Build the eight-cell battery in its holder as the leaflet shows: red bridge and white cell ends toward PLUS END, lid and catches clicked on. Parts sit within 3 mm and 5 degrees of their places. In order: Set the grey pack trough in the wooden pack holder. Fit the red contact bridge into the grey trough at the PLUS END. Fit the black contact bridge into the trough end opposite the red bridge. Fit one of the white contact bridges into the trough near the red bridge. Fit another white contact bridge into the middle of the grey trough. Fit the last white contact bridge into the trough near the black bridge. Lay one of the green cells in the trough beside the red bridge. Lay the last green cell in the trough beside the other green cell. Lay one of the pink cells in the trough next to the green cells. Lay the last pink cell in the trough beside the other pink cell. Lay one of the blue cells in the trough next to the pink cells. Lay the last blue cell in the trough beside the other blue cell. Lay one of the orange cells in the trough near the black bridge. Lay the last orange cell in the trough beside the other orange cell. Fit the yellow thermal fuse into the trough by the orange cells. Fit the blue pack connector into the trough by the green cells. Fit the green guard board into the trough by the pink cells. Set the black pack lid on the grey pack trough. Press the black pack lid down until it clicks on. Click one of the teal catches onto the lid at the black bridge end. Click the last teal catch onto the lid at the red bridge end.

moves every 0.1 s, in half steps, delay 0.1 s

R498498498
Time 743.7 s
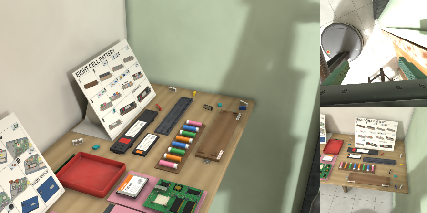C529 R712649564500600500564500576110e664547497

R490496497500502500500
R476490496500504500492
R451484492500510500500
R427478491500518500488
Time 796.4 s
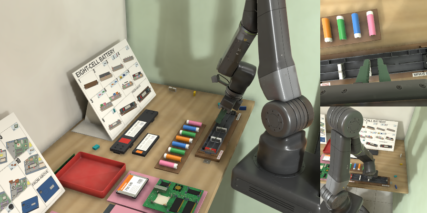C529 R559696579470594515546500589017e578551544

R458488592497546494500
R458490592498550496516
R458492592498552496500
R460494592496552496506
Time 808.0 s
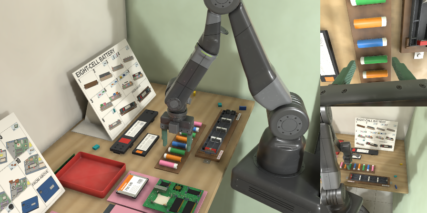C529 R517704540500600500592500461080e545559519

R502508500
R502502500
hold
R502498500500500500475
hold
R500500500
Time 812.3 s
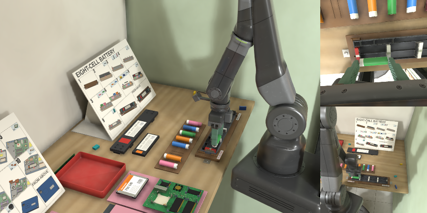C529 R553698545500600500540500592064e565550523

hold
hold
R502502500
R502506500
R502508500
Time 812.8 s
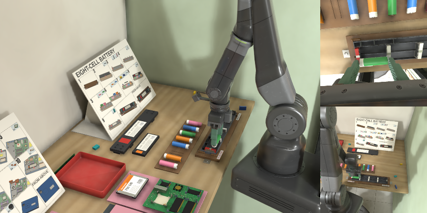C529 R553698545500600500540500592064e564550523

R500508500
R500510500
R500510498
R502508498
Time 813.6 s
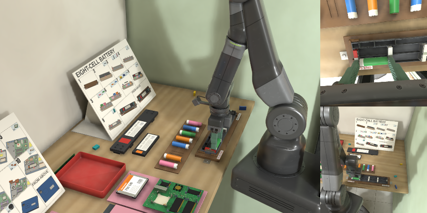C529 R553702545500600500540500592064e558553526

hold
hold
R502498500500500500514
R502498500500500500508
hold
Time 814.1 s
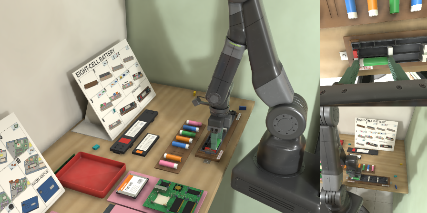C529 R553702545500600500540500592064e558553526

R500500500
hold
hold
hold
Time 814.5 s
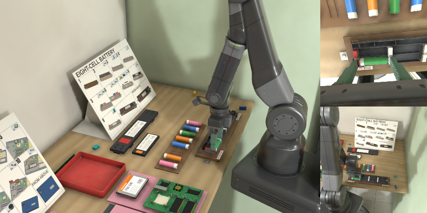C529 R553702545500600500540500592072e558553526

hold
R500492502
R496478504500502500500
R489472511500514500500
R478476522500534500500
R467482533500554500503
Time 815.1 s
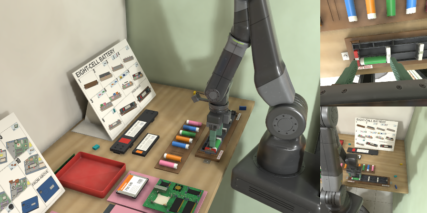C529 R552698546500600500544500590072e563551524

R461488540500572500500
R458492542500584500506
R458494542500586500500
R457496540500586500500
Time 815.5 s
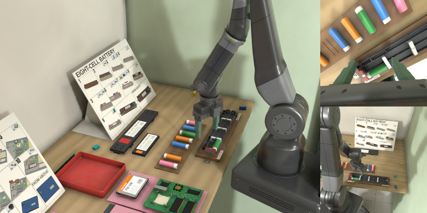C529 R544695554500600500583500555078e564551527

R459498540500588500500
R460502542500584500500
R459504540500576502500
R467508533500560500505
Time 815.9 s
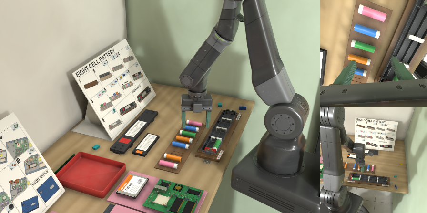C529 R534695564500600500600500492078e559554531

R478512522500538500500
R489510513502520500500
R496502504
R500498500500500502497
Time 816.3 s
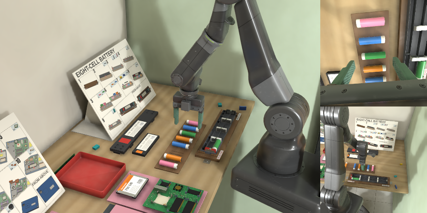C529 R529697569500600500592500460083e555557535

hold
hold
R502500498500500500507
hold
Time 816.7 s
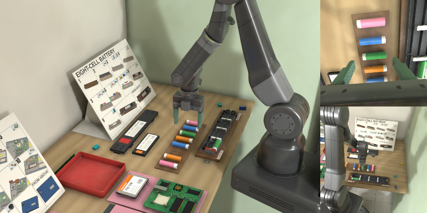C529 R528697569500600500592500460083e555557535

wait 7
R502498498
hold
R502498500
hold
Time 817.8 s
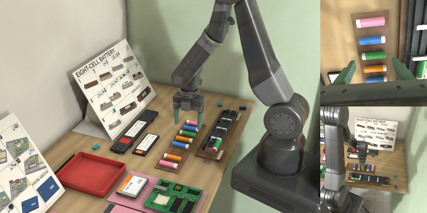C529 R529697569500600500592500460080e555557535

R502500500
R502508500500498500500
R502518500
R502526500502498500500
R502530500
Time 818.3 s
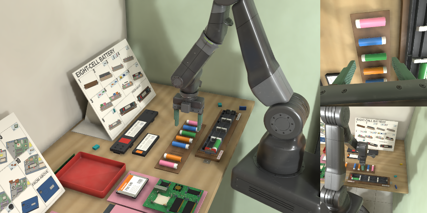C529 R529700569500600500592500461080e553558536

R502524500500500500500
R502516500
R502508500
hold
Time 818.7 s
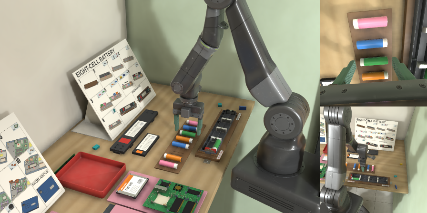C529 R529705570500600500592500461080e549561539

hold
R502498498500500500475
hold
hold
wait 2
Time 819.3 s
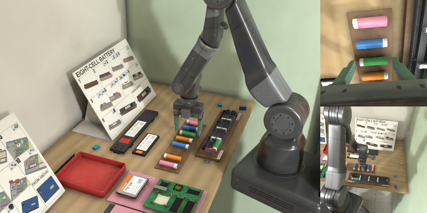C529 R529705569500600500592500461077e548561539

hold
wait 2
R500486500
R502472500
R505466493500494500500
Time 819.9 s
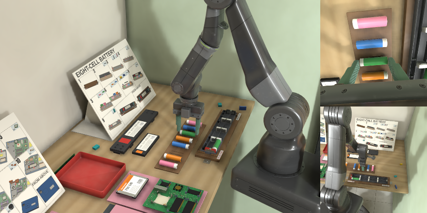C529 R529704569500600500592500461064e549561539

R511466487500486500500
R518470480500468500500
R526478472500448500500
R531486465500432500500
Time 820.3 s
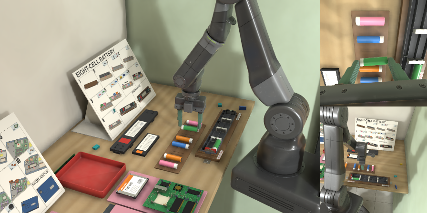C529 R531697567500600500597500474064e556556534

R535490461500422500500
R535492461500418500500
R533494463500416500500
R533498463500416500500
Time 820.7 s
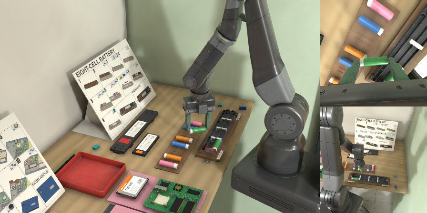C529 R538695559500600501595500531064e562552528

R535500461498418498500
R533502463498426498500
R529506467500436500500
R522512476500456500500
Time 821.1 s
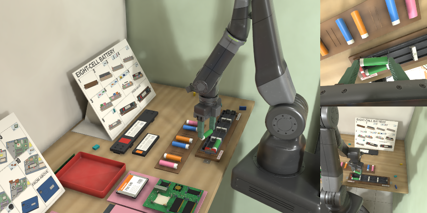C529 R545695551500600500560500580064e565550524

R513514487500478500500
R506510495500492500500
R502502498
hold
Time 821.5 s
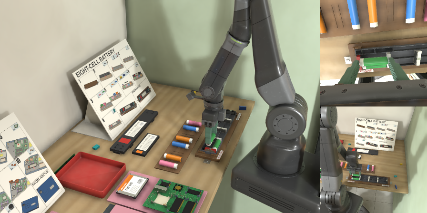C529 R548697547500600500540500591064e563551524

hold
hold
R500504500
R500510500
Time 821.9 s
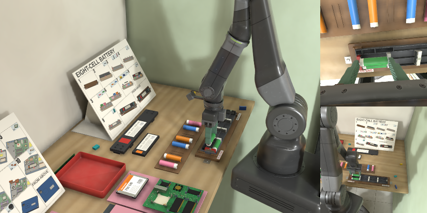C529 R548697547500600500541500591064e563551524

R500510502500498500500
R502510502
R502510500
R500510500
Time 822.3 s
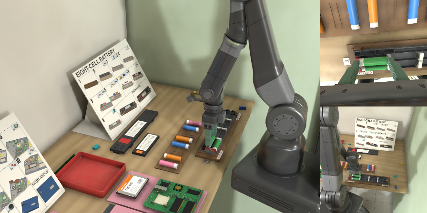C529 R548700547500600500540500592064e560552525

R500508500
R502508500
hold
hold
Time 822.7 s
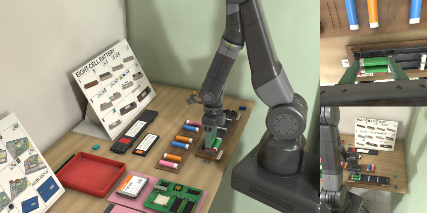C529 R548702547500600500540500592064e557554526

hold
R500500500500500500514
R500500500500500500508
hold
hold
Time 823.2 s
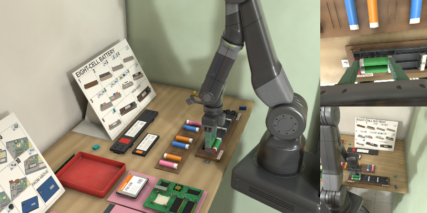C529 R548702547500600500540500592064e556554526

hold
hold
R500492498
R495478494
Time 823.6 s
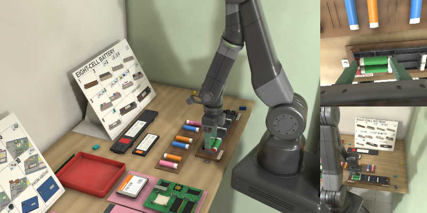C529 R548702547500600500540500592072e557554526

R485472489500490502500
R470474479500474500500
R455480470500456500505
R445484465500440500500
